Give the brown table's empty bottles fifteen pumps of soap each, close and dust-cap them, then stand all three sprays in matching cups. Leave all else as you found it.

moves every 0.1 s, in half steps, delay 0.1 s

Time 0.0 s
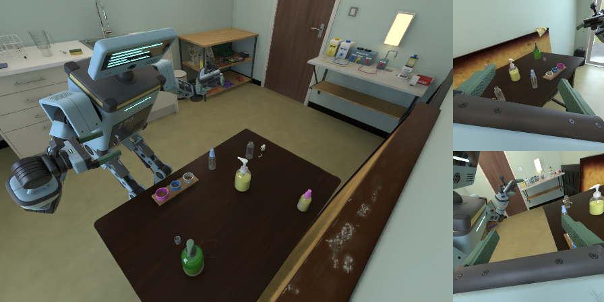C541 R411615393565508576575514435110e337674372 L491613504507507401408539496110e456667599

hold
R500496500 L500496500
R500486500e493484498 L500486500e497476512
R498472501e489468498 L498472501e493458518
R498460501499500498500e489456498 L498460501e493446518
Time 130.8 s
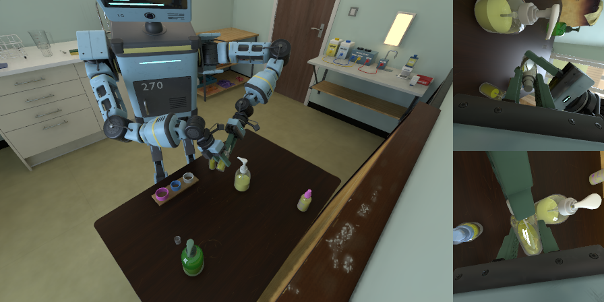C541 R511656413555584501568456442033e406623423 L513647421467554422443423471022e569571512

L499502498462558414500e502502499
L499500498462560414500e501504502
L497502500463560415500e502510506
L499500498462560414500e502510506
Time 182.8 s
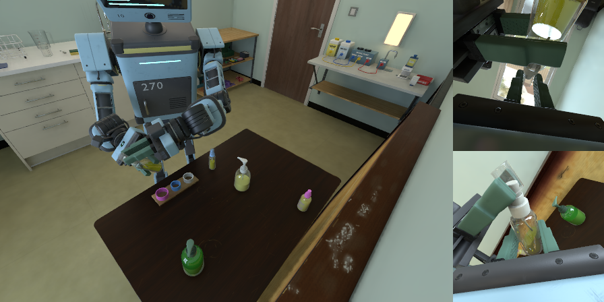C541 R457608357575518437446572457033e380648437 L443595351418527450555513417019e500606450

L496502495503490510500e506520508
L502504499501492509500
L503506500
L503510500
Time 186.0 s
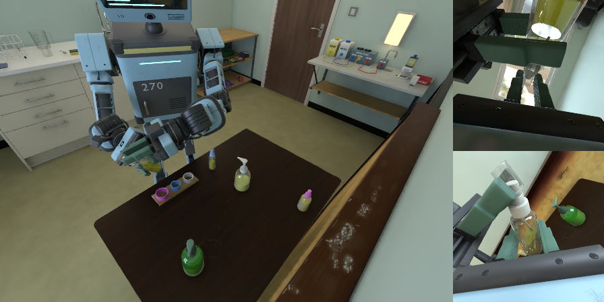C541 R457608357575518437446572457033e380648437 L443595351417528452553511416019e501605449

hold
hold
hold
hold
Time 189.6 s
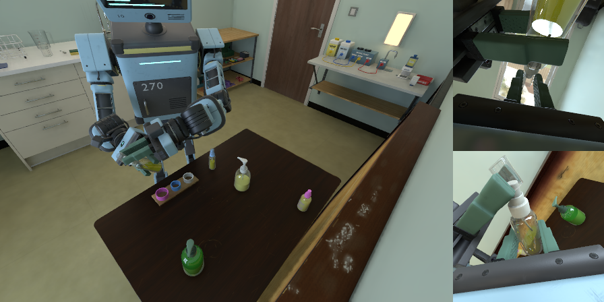C541 R457608357575518437446572457033e380648437 L443595350417528451553511416019e500605449

hold
hold
hold
hold
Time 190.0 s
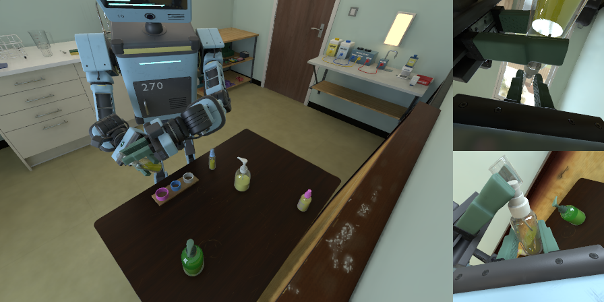C541 R457608357575518437446572457033e380648437 L443595350417528451553511416019e500605449

hold
hold
hold
hold
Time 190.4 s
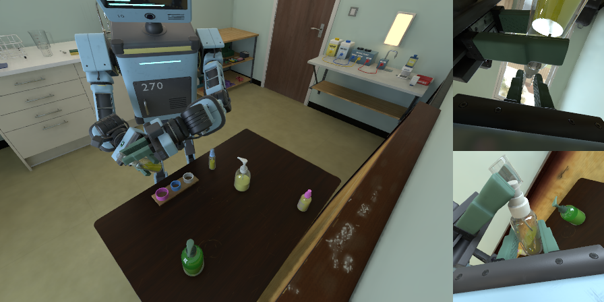C541 R457608357575518437446572457033e380648438 L443595350417528451553511416019e500605449

hold
hold
hold
hold
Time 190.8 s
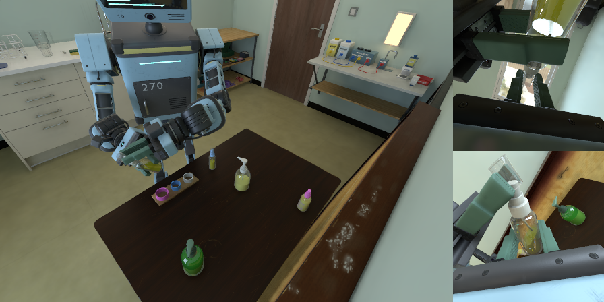C541 R457608357575518437446572457033e380648438 L443595350417528451553511416019e500605449

hold
hold
hold
hold
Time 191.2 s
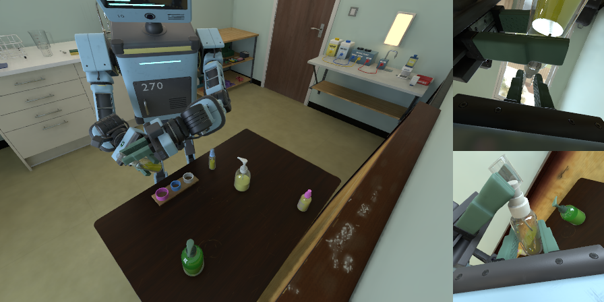C541 R457608357575518437446572457033e380648438 L443595350417528451553511416019e500605449

hold
hold
hold
hold
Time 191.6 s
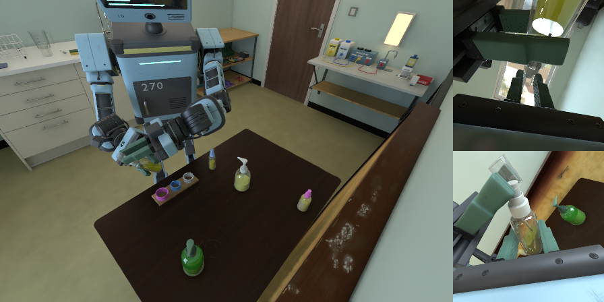C541 R457608357575518437446572457033e380648438 L443595350417528451553511416019e500605449

hold
hold
hold
hold
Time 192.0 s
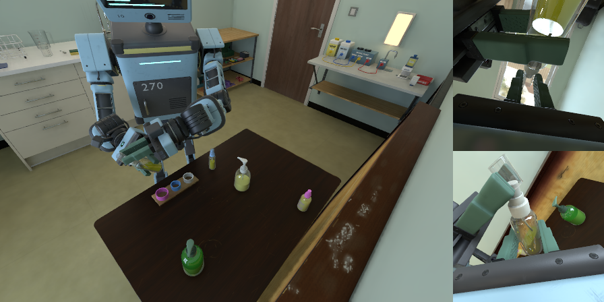C541 R457608357575518437446572457033e380648438 L443595350417528451553511416019e500605449

hold
hold
hold
hold
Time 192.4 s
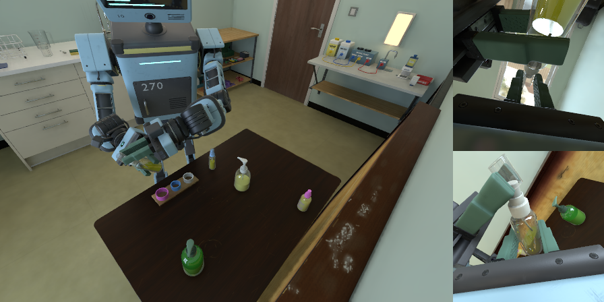C541 R457608357575518437446572457033e380648438 L443595350417528451553511416019e500605449

hold
hold
hold
hold
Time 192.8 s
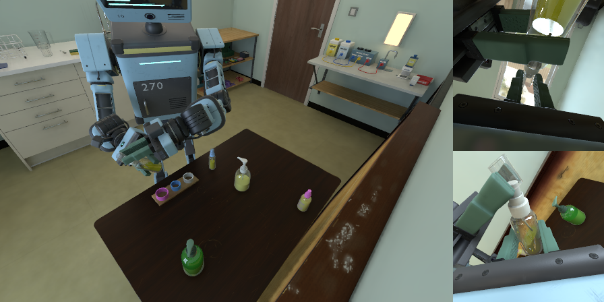C541 R457608357575518437446572457033e380648438 L443595350417528451553511416019e500605449

hold
hold
hold
hold
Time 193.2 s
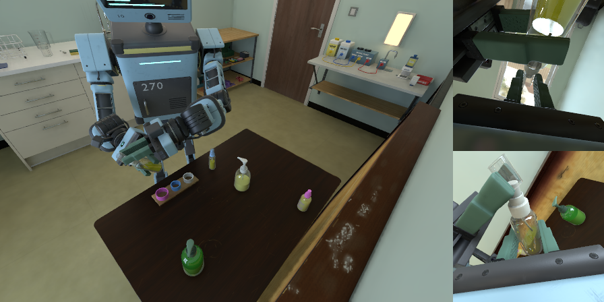C541 R457609357575518437446572457033e380648438 L443595350417528451553511416019e500605449

hold
hold
hold
hold
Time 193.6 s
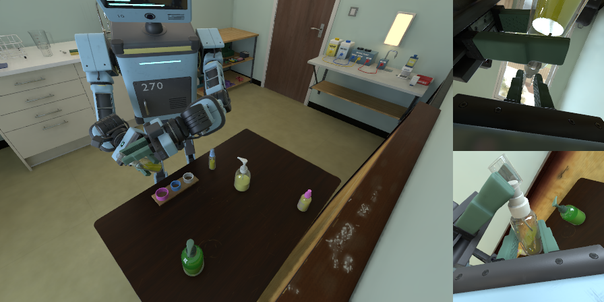C541 R457609357575518437446572457033e380648438 L443595350417528451553511416019e500605449

hold
hold
hold
hold
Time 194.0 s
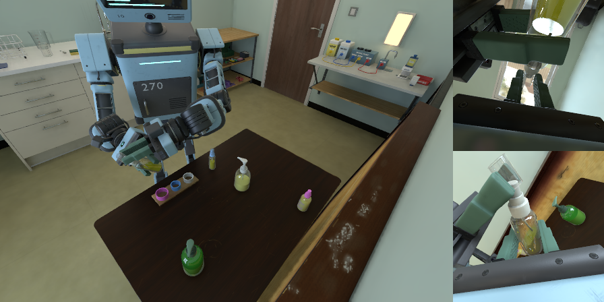C541 R457609357575518437446572457033e380648438 L443595350417528451553511416019e500605449

hold
hold
hold
hold
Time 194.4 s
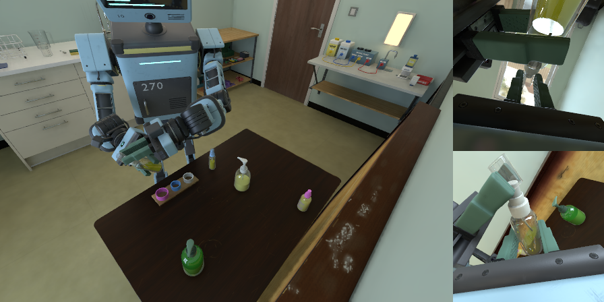C541 R457609357575518437446572457033e380648438 L443595350417528451553511416019e500605449

hold
hold
hold
hold
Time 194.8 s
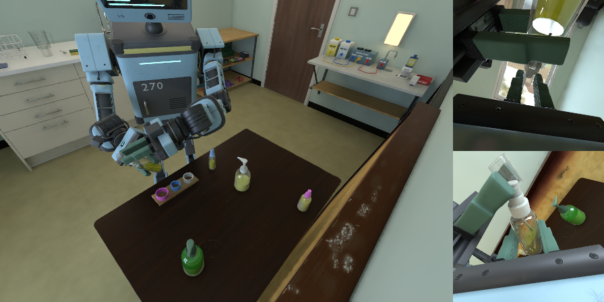C541 R457609357575518437446572457033e380648438 L443595350417528451553511416019e500605449

hold
hold
hold
hold
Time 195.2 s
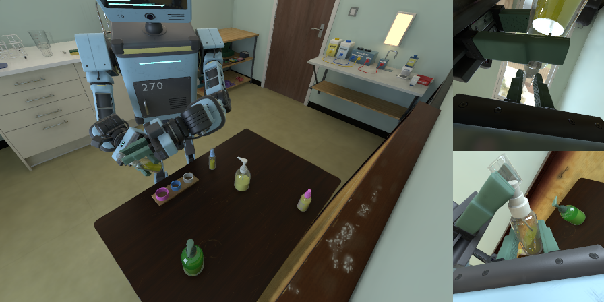C541 R457609357575518437446572457033e380648438 L443595350417528451553511416019e500605449

hold
hold
hold
hold
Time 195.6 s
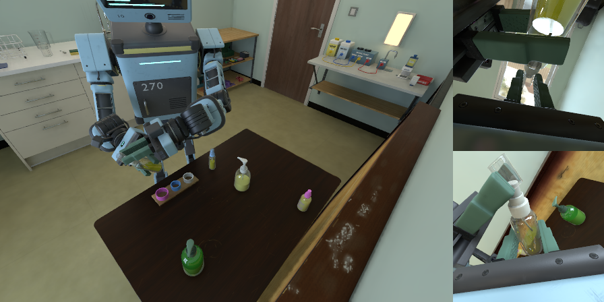C541 R458609357575518437446572457033e380648438 L443595350417528451553511416019e500605449

hold
hold
hold
hold
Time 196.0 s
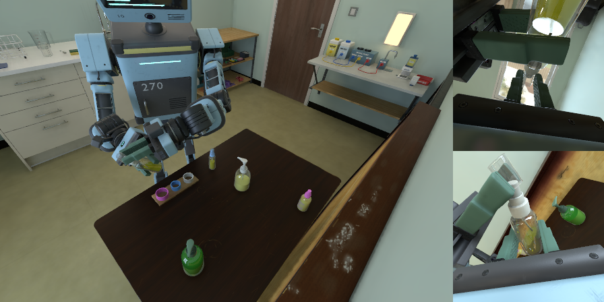C541 R458609357575518437446572457033e380648438 L443595350417528451553511416019e500605449

hold
hold
hold
hold
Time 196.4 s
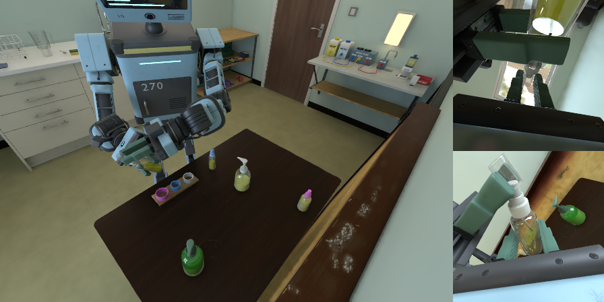C541 R458609357575518437446572457033e380648438 L443595350417528451553511416019e500605449

hold
hold
hold
hold
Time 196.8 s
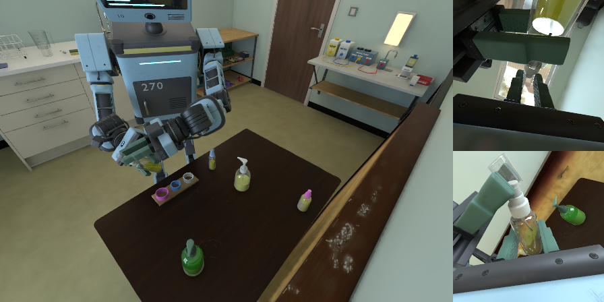C541 R458609357575518437446572457033e380648438 L443595350417528451553511416019e500605449

hold
hold
hold
hold
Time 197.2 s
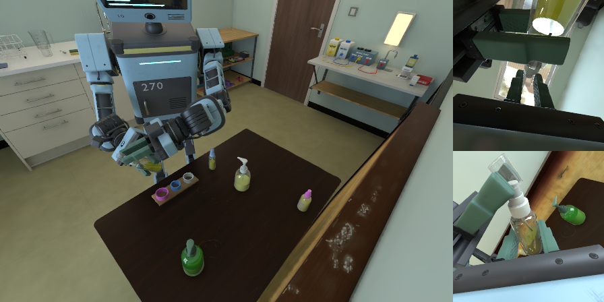C541 R458609357575518437446572457033e380648438 L443595350417528451553511416019e500605449

hold
hold
hold
hold
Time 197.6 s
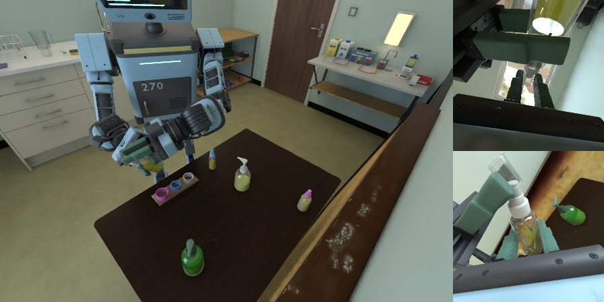C541 R458609357575518437446572457033e380648438 L443595350417528451553511416019e500605449

hold
hold
hold
hold
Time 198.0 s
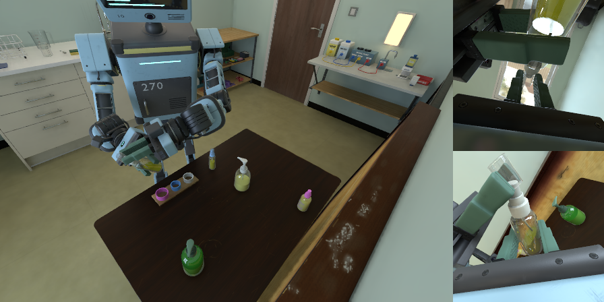C541 R458609357575518437446572457033e380648438 L443595350417528451553511416019e500605449

hold
hold
hold
L497504500508502487500
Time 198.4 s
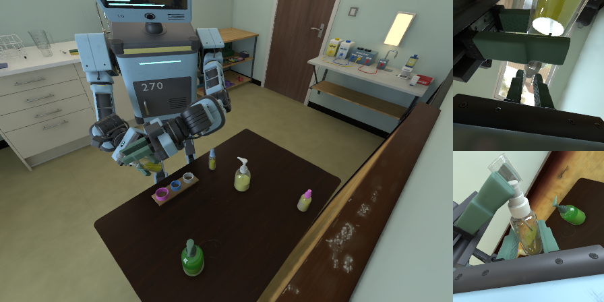C541 R458609357575518437446572457033e380648438 L443595350417528451553511416019e500605449

L500506500515502477500
L502506503519502469500
L506510505522502466500
L506508505516502474500
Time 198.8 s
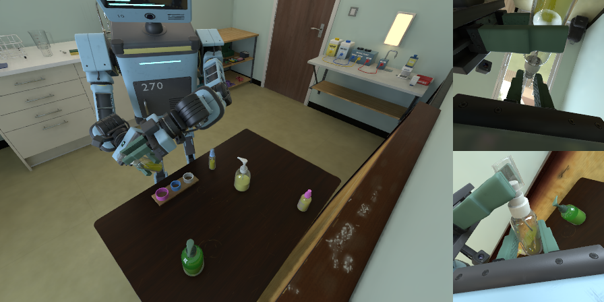C541 R458608357575518437446571456033e380648437 L444596351424550458554511416019e499592446

L505506504506502488500
hold
hold
hold
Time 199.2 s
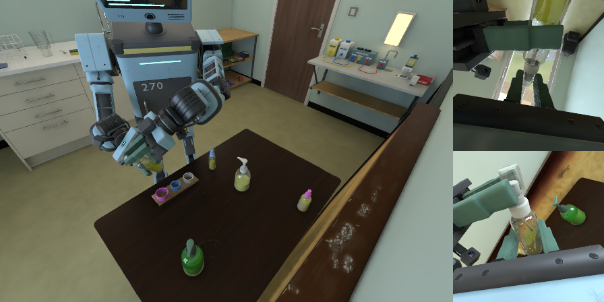C541 R458609357575519437445571456033e380648437 L444597352427555460553511416019e498590446

hold
hold
hold
hold
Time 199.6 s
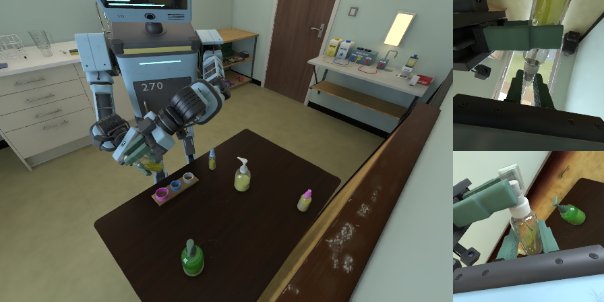C541 R458609357575519437445571456033e380648437 L444597352427555460553511416019e498590446

hold
hold
hold
hold
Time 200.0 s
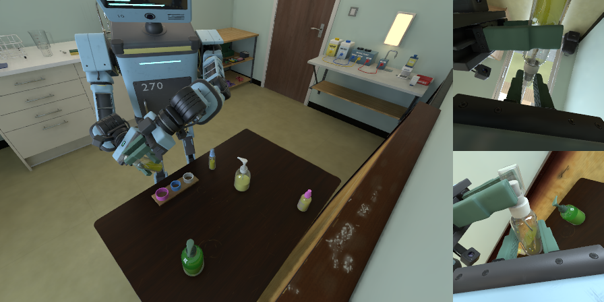C541 R458609357575519437445571456033e380648437 L444597352427555460553511416019e498590446

hold
hold
hold
hold
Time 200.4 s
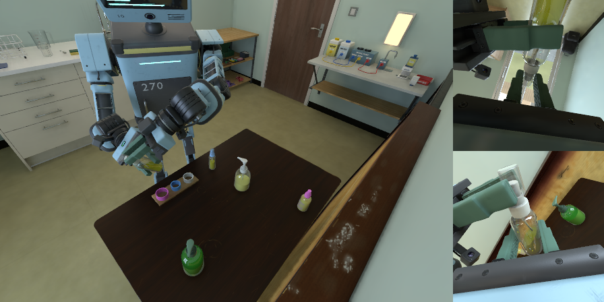C541 R458609357575519437445571456033e380648437 L444597352427555460553511416019e498590446

hold
hold
hold
hold
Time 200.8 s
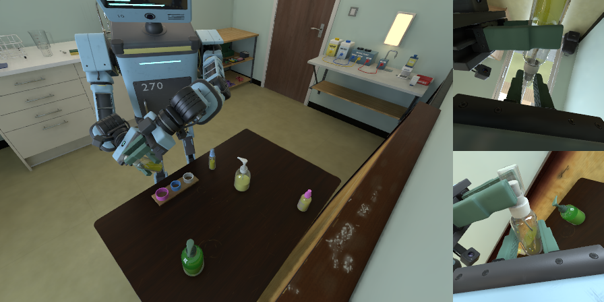C541 R458609357575519437445571456033e380648437 L444597352427555460553511416019e498590446

hold
hold
hold
hold
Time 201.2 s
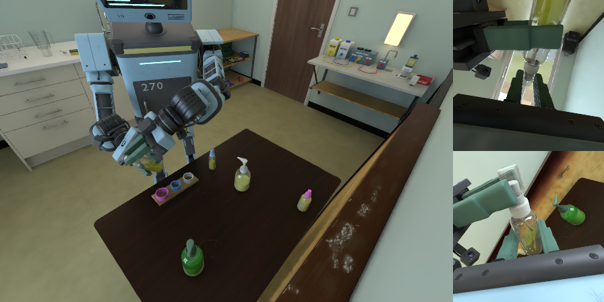C541 R458609357575519437445571456033e380648437 L444597352427555460553511416019e498590446

hold
hold
hold
hold
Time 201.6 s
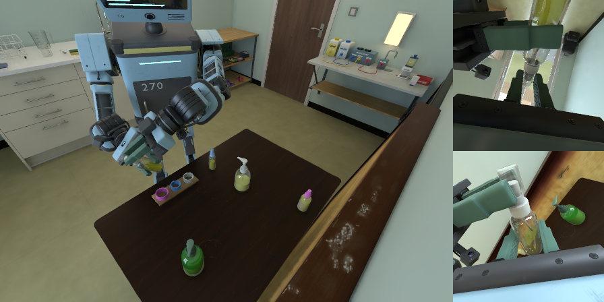C541 R458609357575519437445571456033e380648437 L444597352427555460553511416019e498590446

hold
hold
hold
hold
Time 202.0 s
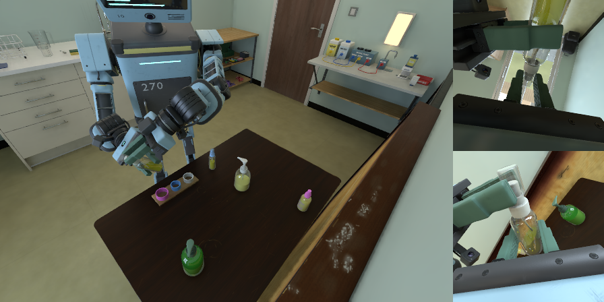C541 R458609357575519437445571456033e380648437 L444597352427555460553511416019e498590446

hold
hold
hold
hold
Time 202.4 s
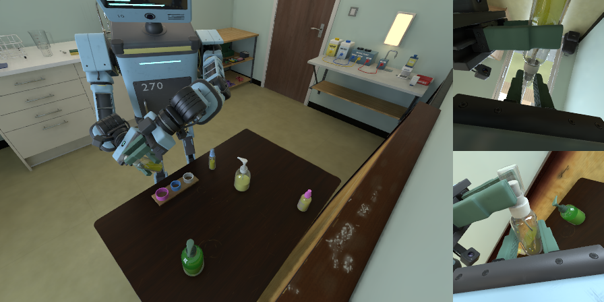C541 R458609357575519437445571456033e380648437 L444597352427555460553511416019e498590446

hold
hold
hold
hold
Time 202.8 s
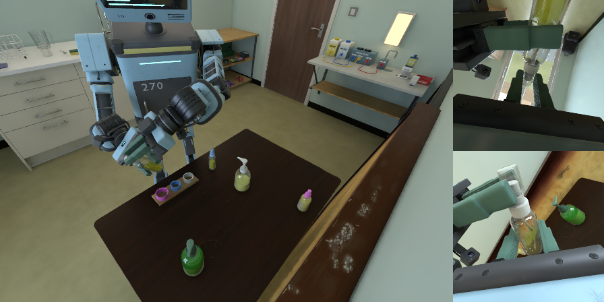C541 R458609357575519437445571456033e380648437 L444597352427555460553511416019e498590446

hold
hold
hold
hold
